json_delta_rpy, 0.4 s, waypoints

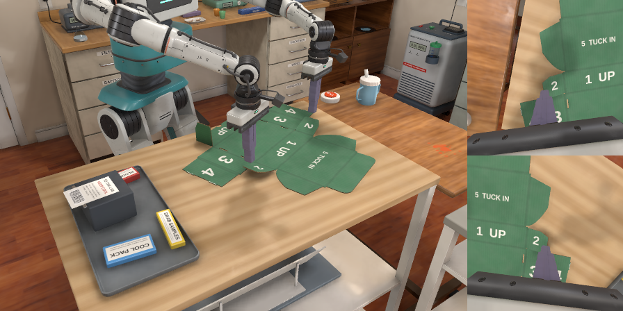R 587 -187 66, -1 6 -100, 0 -100 -6, 0. L 584 188 64, 1 -6 -100, 1 -100 6, 0. Base. Camera 1142 -991 695, -51 67 -54, 80 60 -1

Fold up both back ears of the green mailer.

{"right": {"position": {"x": 0.0, "y": -23.7, "z": -46.1}, "rotation": {"roll": 17.2, "pitch": 0.2, "yaw": 0.0}}, "left": {"position": {"x": -0.4, "y": 22.9, "z": -45.2}, "rotation": {"roll": -17.5, "pitch": 0.1, "yaw": -0.1}}}
